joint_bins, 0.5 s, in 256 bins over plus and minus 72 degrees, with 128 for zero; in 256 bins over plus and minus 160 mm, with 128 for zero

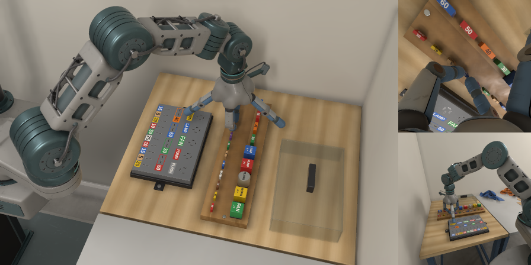R joints 17 -65 39 82 6 56 132, 553 281 848, 7 0 -100, 0 -100 0, 8, tips 0 -14 157, 124 0 138, 0 14 157, -124 0 138. Torso joints 534. Base. Camera 675 -619 1833, -15 64 -75, 97 24 1

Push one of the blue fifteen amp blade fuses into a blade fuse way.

128 128 128 128 128 127 128 14 128 128 128 128 128 128 128 128 128 128 128 128 128 128 128 128
